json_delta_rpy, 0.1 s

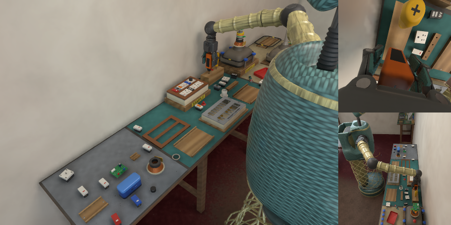R 705 -781 160, 0 0 -100, -98 18 0, 66. Camera 63 655 933, 46 -65 -61, -84 -54 -6

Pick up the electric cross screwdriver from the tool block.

{"arm": {"position": {"x": 0.7, "y": 0.1, "z": -0.2}, "rotation": {"roll": 0.2, "pitch": 0.1, "yaw": 0.0}, "grip": 0.23}}
